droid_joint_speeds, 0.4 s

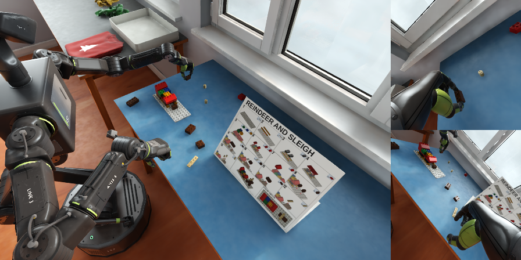R joints 83 82 -83 134 76 -56 21, 381 -243 146, 0 -1 -100, 82 57 0, 22, tips 15 21 124, 15 72 125, 6 43 74, -10 40 66, -21 39 60. L joints 54 28 -33 68 20 -79 43, 659 326 65, 1 -1 -100, -89 -46 -1, 14, tips 15 -27 124, 16 -68 126, 7 -45 63, -10 -42 57, -22 -42 52. Torso joints 326. Base. Camera 380 -759 875, 18 63 -75, 95 -30 -2

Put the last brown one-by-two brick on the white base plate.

[0.00, 0.00, 0.00, 0.00, 0.00, 0.00, 0.00, 0.77, 0.000, 0.000, 0.000, 0.000, 0.000, 0.000, 0.000, 0.000, 0.000, 0.000, 0.000, 0.000, 0.000, 0.000, 0.000, -0.13, -0.03, -0.12, 0.59, -0.03, -0.35, 0.24, 1.00, 0.000, 0.000, 0.000, 0.000, 0.000, 0.000, 0.000, 0.000, 0.000, 0.000, 0.000, 0.000, 0.000, 0.000, 0.000, 0.001, 0.000, 0.000, 0.000]
